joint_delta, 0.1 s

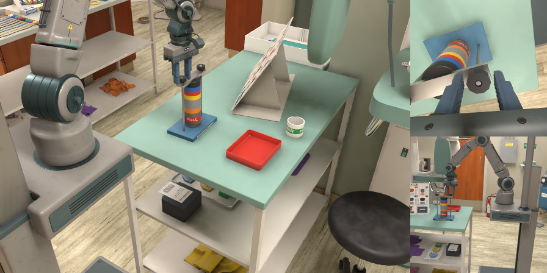R joints -14 27 -25 114 16 43 81, 512 -45 225, 0 0 -100, -98 19 0, 39. Torso joints 604. Base. Camera -455 -750 820, 69 44 -57, 54 -84 0

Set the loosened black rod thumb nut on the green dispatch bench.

R456509444502539504696479 B500500500
